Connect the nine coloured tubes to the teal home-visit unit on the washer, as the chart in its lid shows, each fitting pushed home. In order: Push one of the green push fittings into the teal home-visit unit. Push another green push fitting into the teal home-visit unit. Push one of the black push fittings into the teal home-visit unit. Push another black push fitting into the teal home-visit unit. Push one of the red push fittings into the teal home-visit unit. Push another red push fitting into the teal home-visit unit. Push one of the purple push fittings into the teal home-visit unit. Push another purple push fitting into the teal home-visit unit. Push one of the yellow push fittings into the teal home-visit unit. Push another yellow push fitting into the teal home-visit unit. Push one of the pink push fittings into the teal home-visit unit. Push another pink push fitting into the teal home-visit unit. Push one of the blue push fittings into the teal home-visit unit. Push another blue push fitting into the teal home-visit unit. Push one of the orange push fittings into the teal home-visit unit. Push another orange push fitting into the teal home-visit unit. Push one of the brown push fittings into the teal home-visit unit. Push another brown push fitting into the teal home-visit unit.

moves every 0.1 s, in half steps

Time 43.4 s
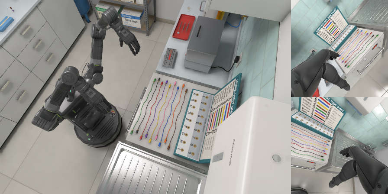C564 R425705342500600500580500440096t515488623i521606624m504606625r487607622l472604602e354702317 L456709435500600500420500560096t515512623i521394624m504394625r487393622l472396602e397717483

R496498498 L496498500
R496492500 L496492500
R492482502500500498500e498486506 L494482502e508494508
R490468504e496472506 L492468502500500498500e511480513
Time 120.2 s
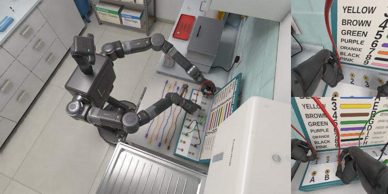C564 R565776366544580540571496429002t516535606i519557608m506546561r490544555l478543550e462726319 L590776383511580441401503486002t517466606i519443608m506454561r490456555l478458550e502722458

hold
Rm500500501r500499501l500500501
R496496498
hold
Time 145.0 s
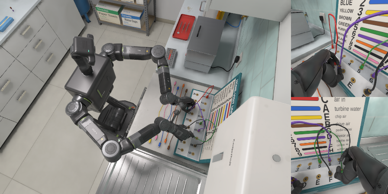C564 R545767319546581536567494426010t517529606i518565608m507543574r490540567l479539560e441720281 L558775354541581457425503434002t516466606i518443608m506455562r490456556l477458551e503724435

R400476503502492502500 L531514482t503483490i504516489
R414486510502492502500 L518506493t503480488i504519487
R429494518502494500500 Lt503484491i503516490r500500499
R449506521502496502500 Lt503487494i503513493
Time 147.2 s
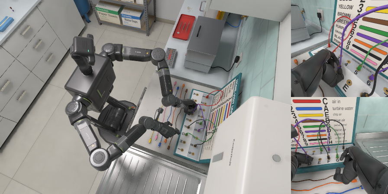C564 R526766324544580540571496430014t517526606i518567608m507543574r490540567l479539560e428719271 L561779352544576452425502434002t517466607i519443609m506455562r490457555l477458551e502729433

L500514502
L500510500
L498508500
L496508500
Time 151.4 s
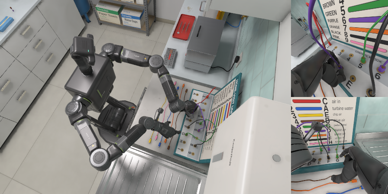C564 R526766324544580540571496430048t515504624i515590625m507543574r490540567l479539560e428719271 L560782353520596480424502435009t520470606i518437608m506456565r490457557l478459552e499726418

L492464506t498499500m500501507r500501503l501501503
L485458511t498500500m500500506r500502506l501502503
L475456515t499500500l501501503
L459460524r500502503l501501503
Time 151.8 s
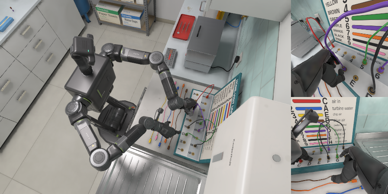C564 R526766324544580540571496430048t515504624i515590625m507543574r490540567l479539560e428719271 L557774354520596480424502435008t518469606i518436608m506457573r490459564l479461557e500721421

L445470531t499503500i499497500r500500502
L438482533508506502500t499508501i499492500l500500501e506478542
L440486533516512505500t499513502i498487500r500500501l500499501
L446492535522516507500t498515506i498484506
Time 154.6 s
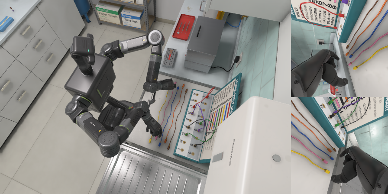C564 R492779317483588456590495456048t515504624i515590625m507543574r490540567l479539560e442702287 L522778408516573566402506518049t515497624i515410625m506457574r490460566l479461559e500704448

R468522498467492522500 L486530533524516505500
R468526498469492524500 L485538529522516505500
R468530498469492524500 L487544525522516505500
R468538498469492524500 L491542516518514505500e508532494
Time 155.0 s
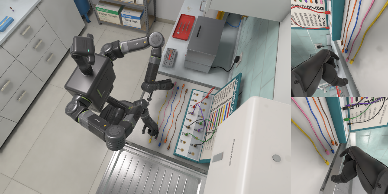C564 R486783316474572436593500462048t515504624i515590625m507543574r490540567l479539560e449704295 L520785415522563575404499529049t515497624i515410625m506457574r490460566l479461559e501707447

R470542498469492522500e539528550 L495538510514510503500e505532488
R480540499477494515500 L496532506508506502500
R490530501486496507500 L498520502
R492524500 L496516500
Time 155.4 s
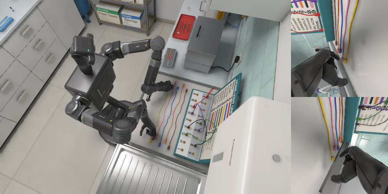C564 R481791315469558424594505466048t515504624i515590625m507543574r490540567l479539560e455709303 L519792417525558578406495534049t515497624i515410625m506457574r490460566l479461559e502712446

L496502498500500500500
hold
L498496500
hold
hold
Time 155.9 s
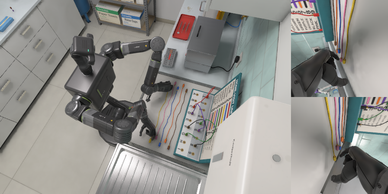C564 R481792315470557424594505466048t515504624i515590625m507543574r490540567l479539560e455710304 L519793416525558578406495534049t515497624i515410625m506457574r490460566l479461559e502713445

hold
R498498496
L498498498
hold
hold
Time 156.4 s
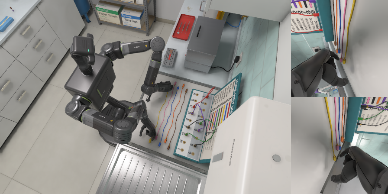C564 R481792314469557424594505466048t515504624i515590625m507543574r490540567l479539560e455710303 L519793416525558578406495534049t515497624i515410625m506457574r490460566l479461559e502713445

hold
L498496500
hold
Re500504496 Le500502502
Re500506494 L498496500e502504506
R498496500e500508492 Le502508506
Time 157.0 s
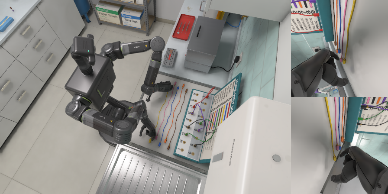C564 R481792314470557424594505466048t515504624i515590625m507543574r490540567l479539560e455711303 L519792416525558578406495534049t515497624i515410625m506457574r490460566l479461559e502713446

Re500508492 Le502510508
Re499508490 Le502510508
Re499512490 Le504514510
Re499514488 L498496500e504518510
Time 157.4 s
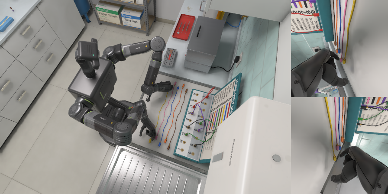C564 R481792315470558424594505466048t515504624i515590625m507543574r490540567l479539560e455713301 L519793416525558578406495534049t515497624i515410625m506457574r490460566l479461559e503716447

Re499514488 Le505516512
Re499518486 Le507520512
R498496500e499520486 Le507520514
Re499520486 Le507524512
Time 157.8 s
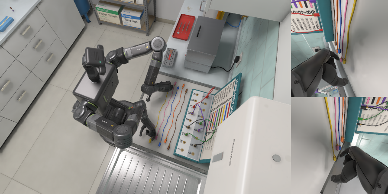C564 R481792315470558424594505466048t515504624i515590625m507543574r490540567l479539560e455716298 L519792416525558577406495534049t515497624i515410625m506457574r490460566l479461559e504719450

Re499520488 Le506524510
Re499518488 Le504522508
Re499522488 Le506522510
Re501524486 Le504528510
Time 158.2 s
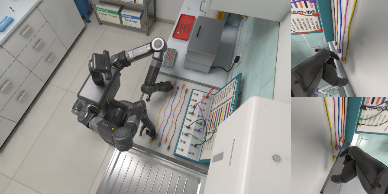C564 R481792315470558424594505466048t515504624i515590625m507543574r490540567l479539560e455720295 L519792416525558578406495534049t515497624i515410625m506457574r490460566l479461559e505724453

Re499524486 Le506526510
Re499518490 Le504524508
Re498514494 L496498500e502520506
Re498512496 Le502518504
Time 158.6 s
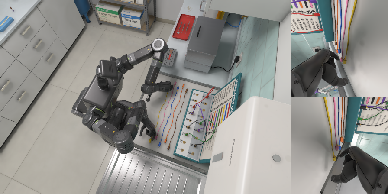C564 R481792315470558424594505466048t515504624i515590625m507543574r490540567l479539560e454724293 L519792416525558578406495534049t515497624i515410625m506457574r490460566l479461559e506729455

R498500500e496510498 L498498498e500512502
Re496506500 L500498498e498506502
Le500510500
R498498500
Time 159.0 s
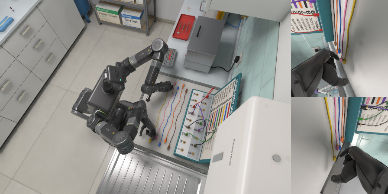C564 R481792315470557424594504466048t515504624i515590625m507543574r490540567l479539560e454726293 L519792416525558578406495534049t515497624i515410625m506457574r490460566l479461559e506731456

Re500504500 Le500504500
hold
R498502498500500502500
R500498498
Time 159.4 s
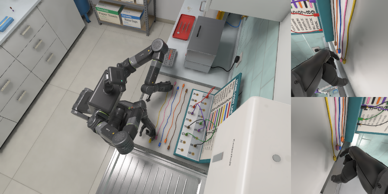C564 R481792315469557424594505466048t515504624i515590625m507543574r490540567l479539560e453726293 L519792416525558578406495534049t515497624i515410625m506457574r490460566l479461559e506731456

hold
hold
hold
R500514498500498500500e500492508
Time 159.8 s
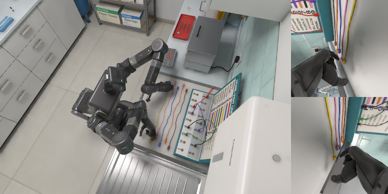C564 R481792314469557424594505466048t515504624i515590625m507543574r490540567l479539560e453726292 L519792416525558578406495534049t515497624i515410625m506457574r490460566l479461559e506731456

R502526496e503488518 L498502498
R502526496500498500500e503488518 L496512498502502500500e499492488
R500520498e503492514 L496522496e497486478
R490510503e501490514 L496524496e497486478
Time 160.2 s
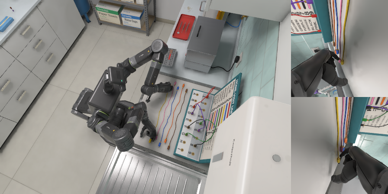C564 R482798314470557424594505467048t515504624i515590625m507543574r490540567l479539560e454724296 L519796416526557578406495535049t515497624i515410625m506457574r490460566l479461559e505730453

R482502505e497486514 L496520498e499490482
R478498507e497488510 L488508503e495486486
R476498507 L480502507e492482492
R476500507 L476498507e490480493
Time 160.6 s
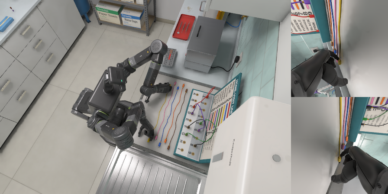C564 R477798315470557424594505467048t515504624i515590625m507543574r490540567l479539560e453721298 L517798417526557578406495535049t515497624i515410625m506457574r490460566l479461559e504727450

R478498507 L476498507e490480493
R478498507e499490510 L476498507e488480493
R480498505e495484516 L476498509500500502500e488482493
R488496503e493482514 L486494505e492488496
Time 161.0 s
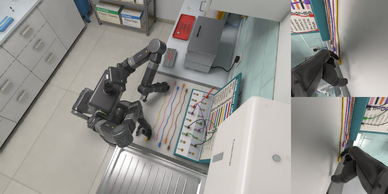C564 R474798316470557424594505467048t515504624i515590625m507543574r490540567l479539560e453720300 L512798418526557578407494535049t515497624i515410625m506457574r490460566l479461559e502723449

R498492500t500501499i500497496e491482510 L498492500t500499499i500503496e496494502
R506494498502506502500t500504495i500496496e494492504 L506494498500496502500t500496495i500504495
R508498494502512504500t501509500i501492501m500500499r500500498l500500499 L510498499502490504500t501490500i501508501m500500499r500500499l500500499
R505500490502512504500t500499499i500500498m499500500r500500499l500500499 L510500501502488504500t500500499i500500498m500500501r500500501l500501500
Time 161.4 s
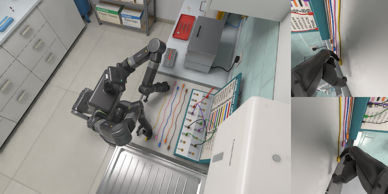C564 R475797316465557426592507462039t515509623i515584623m506543574r490540566l479539559e452717302 L514797418521557579405492531039t515490623i515416623m506457573r490460566l478461559e501722449

R503502488502510504500t500500495i500498492l500501500 L510502503502490504500t500499495i500502492r500500501
R503504488502510504500t500504487i500500492m500500501r500500501l500500501 L508502506500492504500t500499490i500500492l500500501
R503504488500510504500t499504490i500496490 L508504506500492504500t499496490i500504490
R503502490500510504500t500504492i501496492 L510502505500492504500t500496492i501504493r500500499
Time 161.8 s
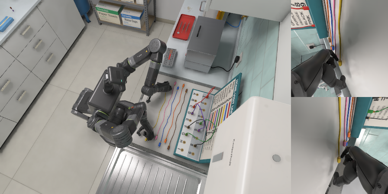C564 R476798313459557429589510456034t515512612i515580611m506543574r490540566l478539560e452719300 L516798419515557581404489525035t515488612i515420612m506457575r490460567l478461560e502723450

R506500492502508504500t501504494i501494494 L510500501502490504500t501494493i501506494l501500500
R506498494502508504500t501505496i501495498 L508498500502490504500
R506498494502510502500t501506498i501493500 L506498498502492504500t501494497i501506499
R506498496502508502500t500505499 L508496498500494502500t500495499i500505500
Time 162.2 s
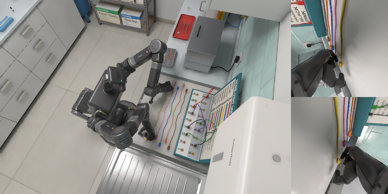C564 R477798312453557433586513450024t516519607i517573608m506543574r490540566l478539560e452720299 L518798419508556582403486519025t516481606i517426608m506457575r490460566l479461560e503724450

R506498496502506502500t501507500i501495500 L508496498500494502500t501493500i501505500
R506498496t501509500i500495500 L506498500t501491500i500505500
R506498496500502500500i500495500 L506498500i501505500
Rt499499499i500496499m500500499r500500499l500500499 Lt500497500i500503500
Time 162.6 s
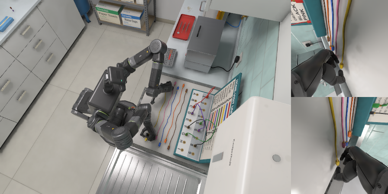C564 R478798311451557434585514449012t517528607i517567608m506543574r490540566l478539560e453721298 L519798419506556582402485517012t517472606i517432608m506457575r490460566l479461560e503725450

Rt500506497i502489495m500500497r500500497l501500498 Lt500499498i501508497m500500498r500500499l500500499
Rt500499500i500499500m500501500r500501500l501500500 Lt500504500i500502500m500499500r500500501l500500499
Rt501501500i500501501m500500501r500500501l500500501 Lt500501500i500501500r500500501l500499500
Rt500499501i499504502m500500502l500500501 Lt501492498i501507498m500500499r500499498l500500499
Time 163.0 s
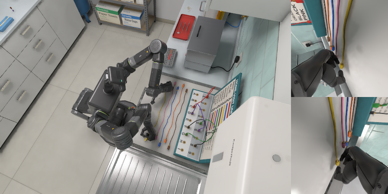C564 R478798312451557434585514449011t517528606i518564607m506544574r490540566l479539560e453721298 L519798419506557582402485517012t517473606i518436607m506456574r490460566l479461559e503725450

R500500498500498500500 L498500498500502500500t500499500i500501500m500501500r500500499l500500501
R502504496500496500500 L500506498500506500500t500500501i499497501m500500501r500500501
R502508496500496500500 L502510498500508500500i499495502m500500501r500500501
R500510498 L500512500
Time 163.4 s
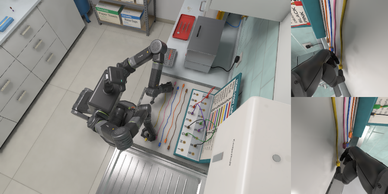C564 R479799311452557433586514451010t517529606i518565607m506543574r490540566l479539560e453721298 L520800419509557582403485520010t517471606i517435608m506457574r490460566l479461560e504725450

R498508498 L498508500
hold
R498500500
hold
Rt500505500i500496501 Lt500495500i500505500
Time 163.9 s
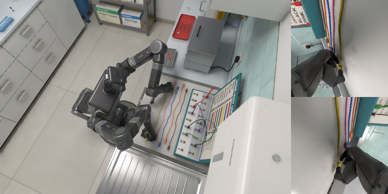C564 R479800311452557433586514451010t517529606i518565607m506543574r490540566l479539560e453722298 L520800419509557582403486520010t517471607i517435608m506457574r490460566l479461560e504726450

hold
Ri501495500
Ri501494500 Li501506500
Lt500499500
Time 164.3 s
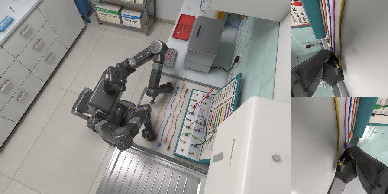C564 R479800311452557433586514451003t517534606i518560608m506543574r490540566l479539560e453722298 L520800419509557582403486520003t517466607i518439608m506457574r490460566l479461560e504726450

Rt501502500i501495500 Lt500499500i501506500
Rt501502499i501496498 Lt500498499i500501499
Rt502511493i503488492m500500497r500501498l500500498 Lt501498498i501505497l500500499
Rt502519488i504481486r500500497l501500497 Lt502489493i503513492m500500497r500500497l500500497
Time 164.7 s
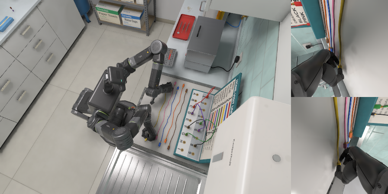C564 R479799311452557433586513450002t518534606i521558608m506544573r490540565l479539559e453722298 L520800419509557582403486520002t517465606i518441608m506457574r490460566l478461559e504726450

Rt502522486i503479485m500500497r500500497 Lt503481488i505521487l501500497
R498504502500498502500t502523485i503478485m500500497r500500497l501501497 L498500500t503479486i505522485m500500497r500500497
R498498500m500500497r500500497 L498498500t502478485m500500497r500500497l501499497
R498496500498500496500m500500497r500500497l500500498 L498496502500500496500t502477485i505522485m500500497
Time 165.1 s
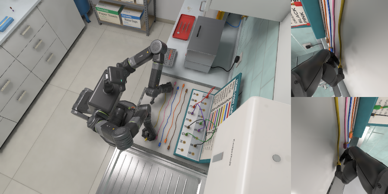C564 R479800311453557433586514451001t518534607i519557608m506544569r490540561l479540555e453722298 L520800419509557582403486520001t519465606i518442608m506457569r490460561l479460555e504726450

R498494498493500488500m500500497r500500497l500500498 L498496502497500486500m500500497r500500497l500500498
R498494500489500483500t502520487i504481488m500500497l500500498 L498496500495500480500t502477484m500500497r500500497l500500498
R496496500489500483500t501516490i503485491m500500497r500501497l500501498 L496496500495500480500e497494482
R496498502493500488500t500511493i502489494m500500497l500501498 L496498500497500486500t501481487i504518488m500500497r500499497l500499498
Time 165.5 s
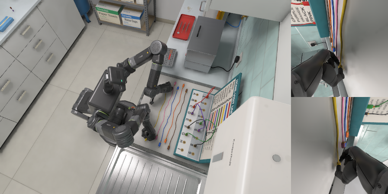C564 R479799311459557429587501450001t518534607i519557608m506544565r490541558l479540552e454721300 L520799419516558580402498521001t519465607i518442608m506457566r490460558l479460553e504725448

Rm500500497r500501498l500501498 Lt500485490i503514491m500500497l500499498
Rt501511493m500501498 L498498500t499489493i502510494m500500497r500499498l500499498
Lt499490493m500499498r499499499
Rm500501500r499502499l500501500 Ll500499499
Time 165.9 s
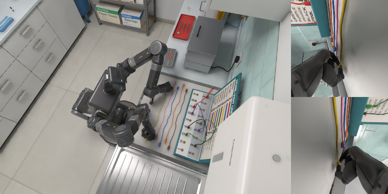C564 R479799311459557429587500450002t518534607i518557608m506545562r490541556l478541551e454721301 L520800419517557580402499521001t518465606i518442608m506456562r490458556l478459551e503725447

hold
R498500498t500509495i502492495 L498500500t500492496i502508496m500499500r500498499
R498506498t500506496i501494496 L498504500t499494497i501506497
R498510500t500505497i501495497 L498510500t499496498i501505498r500499500
